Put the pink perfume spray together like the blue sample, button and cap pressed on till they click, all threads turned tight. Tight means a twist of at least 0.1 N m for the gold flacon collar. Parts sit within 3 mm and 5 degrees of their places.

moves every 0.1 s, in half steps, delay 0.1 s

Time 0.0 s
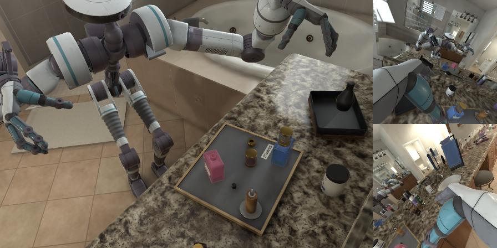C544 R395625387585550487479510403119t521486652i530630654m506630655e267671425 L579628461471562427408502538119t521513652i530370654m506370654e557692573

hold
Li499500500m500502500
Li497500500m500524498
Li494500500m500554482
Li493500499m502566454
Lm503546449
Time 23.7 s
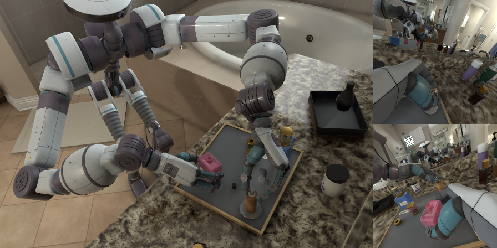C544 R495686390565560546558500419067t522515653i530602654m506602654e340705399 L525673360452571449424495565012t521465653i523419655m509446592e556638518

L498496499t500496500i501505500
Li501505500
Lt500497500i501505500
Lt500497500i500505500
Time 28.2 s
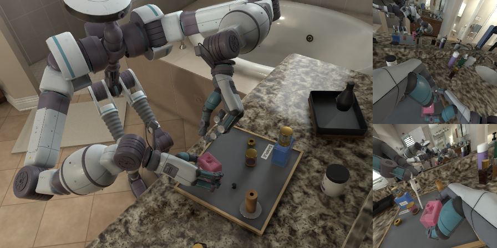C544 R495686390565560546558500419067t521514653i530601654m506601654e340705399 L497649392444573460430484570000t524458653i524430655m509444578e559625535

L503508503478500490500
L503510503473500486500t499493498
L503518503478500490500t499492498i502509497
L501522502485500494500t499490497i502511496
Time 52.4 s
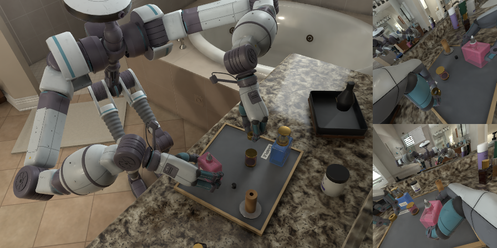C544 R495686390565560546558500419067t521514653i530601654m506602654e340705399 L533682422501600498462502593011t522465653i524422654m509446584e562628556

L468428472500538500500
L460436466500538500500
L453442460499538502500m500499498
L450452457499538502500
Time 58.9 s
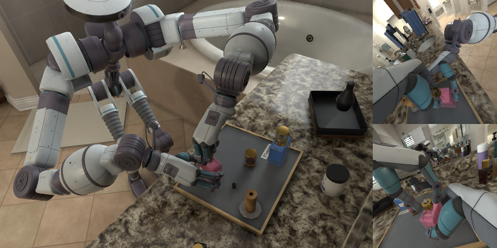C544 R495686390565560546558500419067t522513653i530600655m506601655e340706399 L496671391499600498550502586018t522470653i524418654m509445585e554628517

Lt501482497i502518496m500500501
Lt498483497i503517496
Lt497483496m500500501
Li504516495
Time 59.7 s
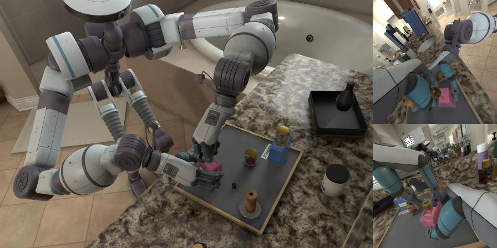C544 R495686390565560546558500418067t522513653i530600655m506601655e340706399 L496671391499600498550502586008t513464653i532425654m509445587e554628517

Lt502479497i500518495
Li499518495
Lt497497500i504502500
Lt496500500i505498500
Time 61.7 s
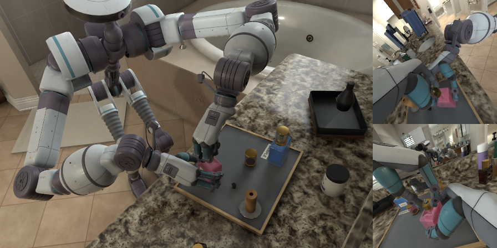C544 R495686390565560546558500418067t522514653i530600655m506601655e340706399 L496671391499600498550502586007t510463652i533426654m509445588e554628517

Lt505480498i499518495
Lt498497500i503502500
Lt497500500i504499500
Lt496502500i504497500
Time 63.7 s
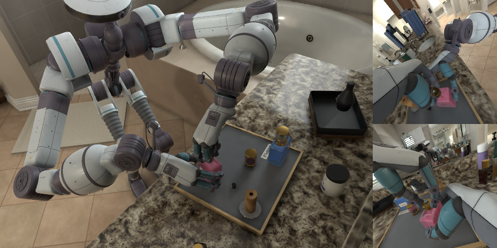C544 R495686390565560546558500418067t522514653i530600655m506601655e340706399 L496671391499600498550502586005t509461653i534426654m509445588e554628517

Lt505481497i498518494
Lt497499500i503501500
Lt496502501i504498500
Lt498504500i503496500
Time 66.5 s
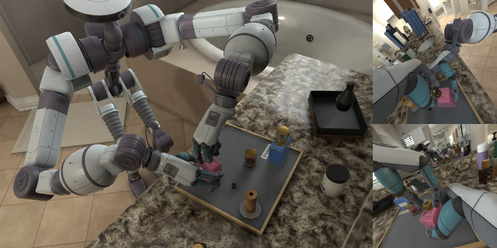C544 R495686390565560546558500419067t522513653i530600655m506601655e340706399 L496671391499600498550502586014t513467653i532420655m509445588e554628517

Lt506492498i496508498
Lt503484497i500516497
Lt503482496i502517496
Rt502519498i499488498m501493498 Lt499483496i503517495
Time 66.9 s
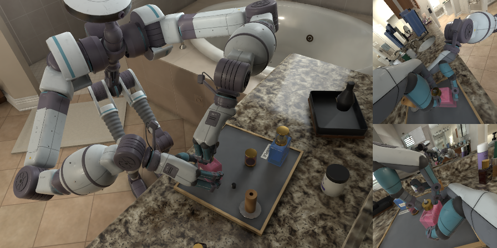C544 R495686390565560546558500419067t522513653i530600655m506601655e340706399 L496671391499600498550502586012t521466652i524422654m509445588e554628517

Lt498483496
Lt497482496i504517495
Lt498481496i504517494
Lt499480497i504517495
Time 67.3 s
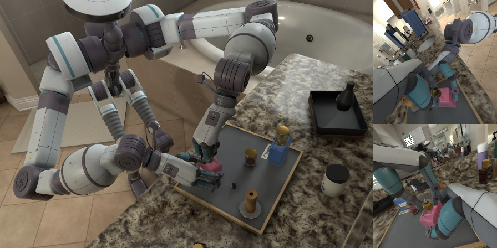C544 R495686390565560546558500419067t522514653i530600654m506601654e340706399 L496671391499600498550502586010t515465652i527424654m509445588e554628517

Lt501479497i504518495
Lt502479497i502518495
Lt504480497i500518495
hold
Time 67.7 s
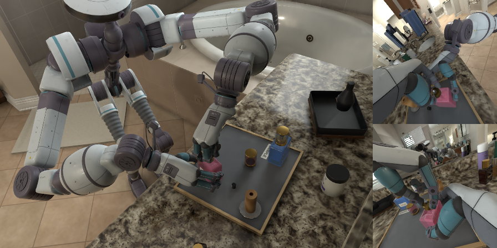C544 R495686390565560546558500419067t522514653i530601654m506601654e340706399 L496671391499600498550502586002t507459652i537429654m509445588e554628517

Lt497500500i503500500
Lt496503501i504497500
Lt498504501i503496500
L500502500t504507500i497493500
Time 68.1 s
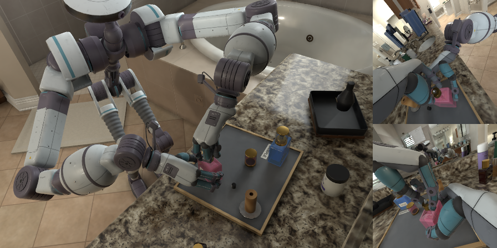C544 R495686390565560546558500419067t522514653i530600654m506601654e340706399 L496671391499600498550502586002t502459653i542429654m509445588e554628517

Lt512509500i489491500
Lt516509500i484491500
Lt514505499i487496499
Lt508496499i493505499
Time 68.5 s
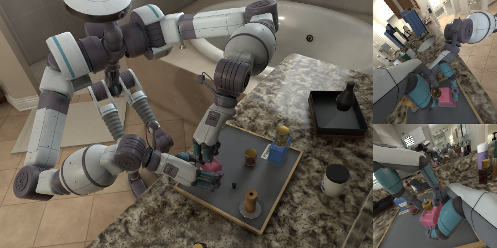C544 R495686390565560546558500419067t522513653i530600654m506601654e340706399 L496672391499600498550502586016t516468653i528419654m509445588e554628517

Lt504487497i499514497
Lt502482496i501517496
Lt499483496i503517495
Lt498483496
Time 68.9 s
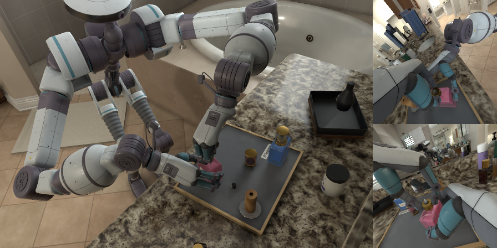C544 R495686390565560546558500419067t522513653i530600654m506601654e340706399 L496672391499600498550502586012t521466652i524422654m509445588e554628517

L500500500t498483496
Lt499483496i504517495
Lt499482496i504517495
Lt500481497i504517495
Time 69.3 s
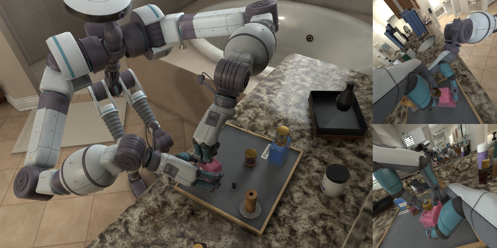C544 R495686390565560546558500418067t522513653i530600654m506601654e340706399 L496672391499600498550502586010t515465652i528424654m509445588e554628517

Lt501481497i502517495
Lt502481497i501517495
Li499517494
Rt500518498 Lt499499500i503500500
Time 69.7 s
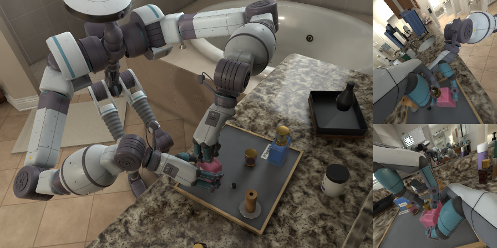C544 R495686390565560546558500418067t523514653i530601654m506601654e340706399 L496672391499600498550502586004t509461653i535427654m509445588e554628517

Lt498503500i504497500
Lt498504500i503496500
Lt502504500i499495500
Lt507506500i493494500
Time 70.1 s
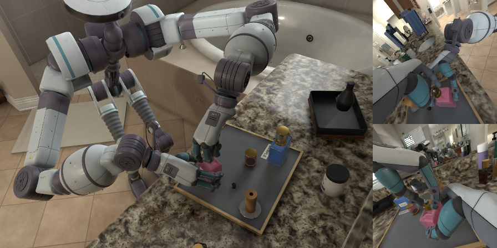C544 R495686390565560546558500419067t522513653i530600654m506601654e340706399 L496672391499600498550502586009t506464653i538424654m509445588e554628517

Lt512506500i488495500
Lt512504500i488497500
Lt508498499i493502499
Lt504489498i498510498
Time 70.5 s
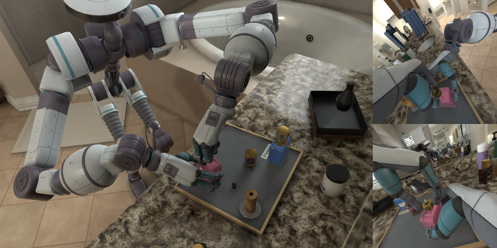C544 R495686390565560546558500419067t522513653i530600654m506601654e340706399 L496672391499600498550502586017t520470653i525418654m509445588e554628517

Lt502483497i501517496
Lt499483497i503517496
hold
Lt499484496i503516495
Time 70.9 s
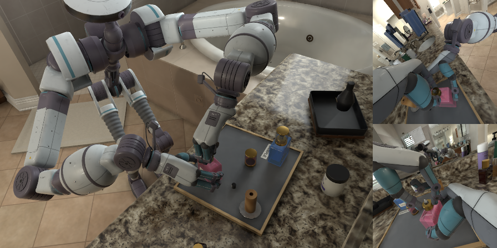C544 R495686390565560546558500419067t522513653i530600654m506601654e340706399 L496672391499600498550502586011t520465653i525422654m509445588e554628517

L500502500
Lt500484496
Li502516495
hold
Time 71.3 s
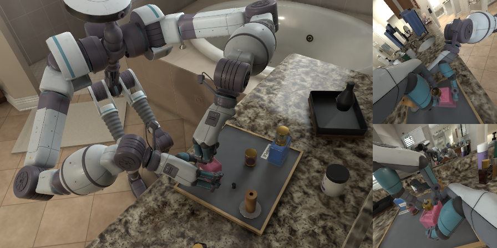C544 R495686390565560546558500418067t522513653i530600654m506601654e340706399 L496672391499600498550502586011t518465653i525423654m509445588e554628517

Lt500483496
Li502517495
Lt504484496i502515495
Lt503491498i501509497
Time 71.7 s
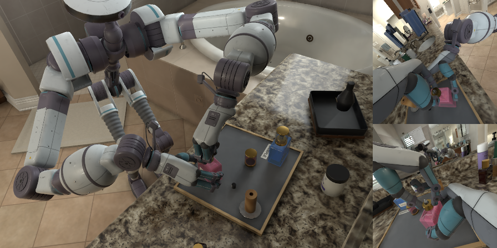C544 R495686390565560546558500418067t522513653i530600654m506601654e340706399 L496672391499600498550502586011t517465653i526423655m509445588e554628517

Lt501501499i501499499
Lt499505500i501496500
Lt500504500i500496500
Lt502503500i499497500
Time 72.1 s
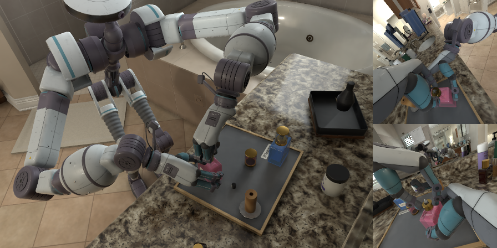C544 R495686390565560546558500419067t522513653i530600654m506601654e340706399 L496672391499600498550502586015t517468653i527420654m509445588e554628517

Lt503501500i497499500
Lt503501500
Lt499500500i501500500
Lt500499500i499499500m500500503
Lt501498501i497498501m499500505
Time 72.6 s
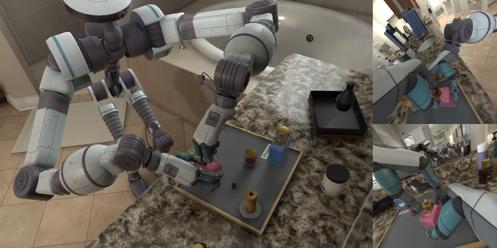C544 R495686390565560546558500419067t522513653i530600654m506601654e340706399 L496672391499600498550502586018t520470653i526418654m509445588e554628517

Lt502500501i497497501
Lt501497500i499502500
Lt501494500i501506500
hold
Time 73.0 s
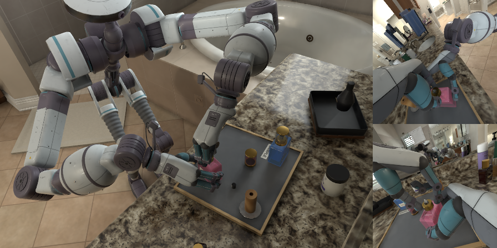C544 R495686390565560546558500419067t522513653i530600654m506601654e340706399 L496672391499600498550502586017t521468653i523417655m508446593e554628517

Lt500501500i500505500
Lt500498499i500503499
Lt501492498i501507498m500500498
Lt501485497i502512497m501501496
Lt501484496i502513496
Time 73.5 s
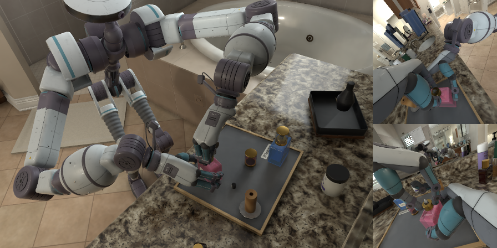C544 R495686390565560546558500419067t522513653i530600654m506601654e340706399 L496672391499600498550502586013t521467653i523421655m508445592e554628517

Li502513496m500500496
Li502514496m500500496
Lm500500496
Lm500500496
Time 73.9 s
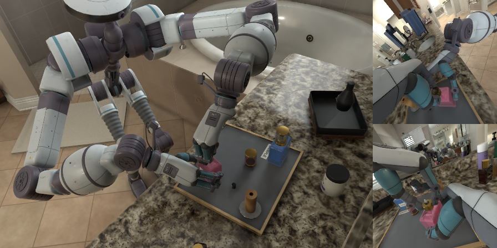C544 R495686390565560546558500418067t522513653i530600654m506601654e340706399 L496672391499600498550502586011t521465653i524422655m509446587e554628517

hold
Lm500500496
hold
Lt502485496m500499497
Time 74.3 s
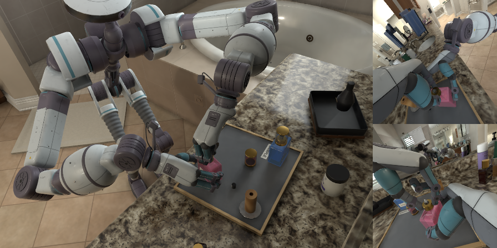C544 R495686390565560546558500418067t522513653i530600654m506601654e340706399 L496672391499600498550502586011t521465653i523422655m509446583e554628517

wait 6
Lt502489497i502511497m500500501
Lt500502500i500498500m500500502
Lt500505500i500495500m500500503
Lm500500504
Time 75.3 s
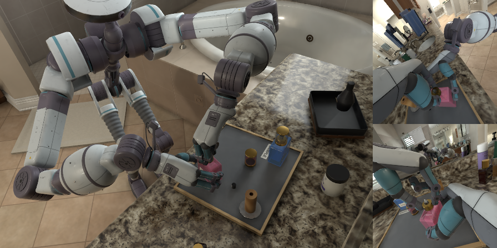C544 R495686390565560546558500419067t522513653i530600654m506601654e340706399 L496672391499600498550502586013t521466653i524421655m509445581e554628517

hold
Lm500500503
hold
Lt500495499i500505499m500500502
Lt501488498i501512498
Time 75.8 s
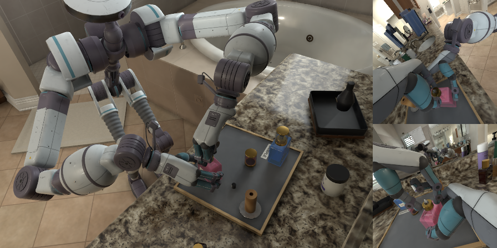C544 R495686390565560546558500419067t522513653i530600654m506601654e340706399 L496672391499600498550502586019t521470653i524417655m509445585e554628517

Lt502482497i502518497
Lt498482496i502517496m500500501
Li503516495
Lt498482496i504516495
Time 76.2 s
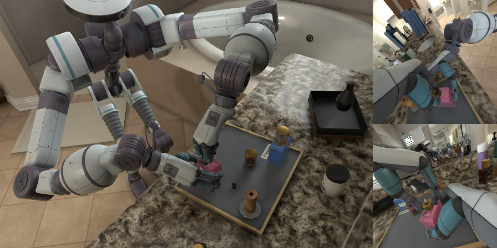C544 R495686390565560546558500418067t522513653i530600654m506601654e340706399 L496672391499600498550502586011t520465653i524422655m509445587e554628517

Lt499482496i505517495m500500501
Lt499480496i505517495
Lt500480497i504518495
Lt501479497i503518495
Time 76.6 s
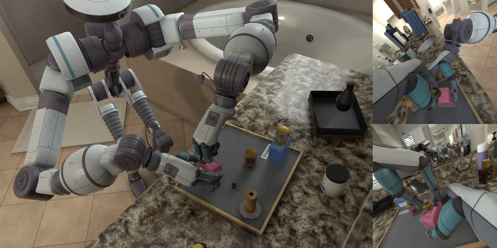C544 R495686390565560546558500418067t522513653i530600654m506601654e340706399 L496672391499600498550502586009t513463653i530424655m509445588e554628517

Lt503479497i501518495
Ri500488499m499493499 Lt504480497i498518494
Lt497497500i502502500
Lt496500500i503499500
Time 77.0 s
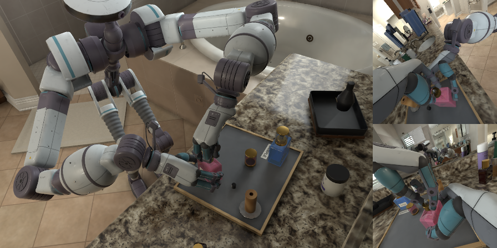C544 R495686390565560546558500418067t522514653i530600654m506601654e340706399 L496672391499600498550502586000t505457653i538429655m509445588e554628517

Lt496502500i504498500
Lt499504500i501496500
Lt507508500i495492500
Lt514510500i487490500
